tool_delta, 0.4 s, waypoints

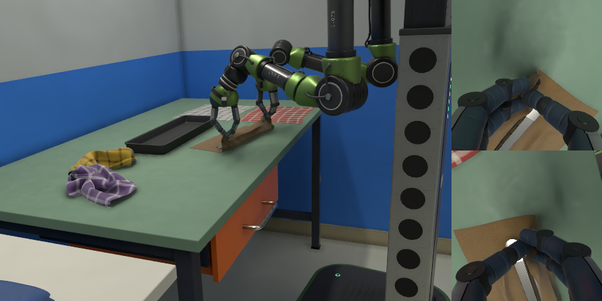R 139 341 1617, 1 100 0, 72 -1 -69, 0, tips 0 -4 145, 12 1 146, -12 10 147. L -16 340 1352, 0 100 0, -100 0 8, 0, tips 0 5 145, 12 -5 147, -12 -6 146. Base. Camera 1204, -1 28 96, 100 5 0

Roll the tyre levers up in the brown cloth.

R497485499500500500500t500515493i500490495m500486494 L494512499500500500500t500475483i500522488m500522488 B500501500
